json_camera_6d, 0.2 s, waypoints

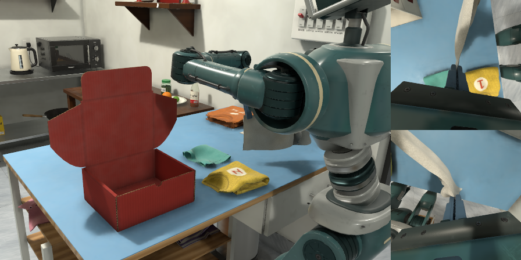R 423 -59 1357, -1 95 31, 36 -29 89, 2. L 195 -55 1321, 20 89 41, 20 37 -91, 2. Base. Camera 570, 3 -94 -33
{"right": {"position": [0.423, -0.059, 1.357], "rotation": [-0.935, -0.120, 0.335, 0.356, -0.291, 0.888], "gripper": 0.002}, "left": {"position": [0.195, -0.055, 1.321], "rotation": [0.958, -0.268, 0.105, 0.203, 0.369, -0.907], "gripper": 0.002}, "base": [0.000, 0.000, 0.000]}

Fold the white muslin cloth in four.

{"right": {"position": [0.429, -0.057, 1.362], "rotation": [-0.929, -0.118, 0.352, 0.371, -0.283, 0.884], "gripper": 0.000}, "left": {"position": [0.208, -0.043, 1.301], "rotation": [0.934, -0.302, 0.190, 0.296, 0.356, -0.887], "gripper": 0.000}, "base": [0.000, 0.000, 0.000]}
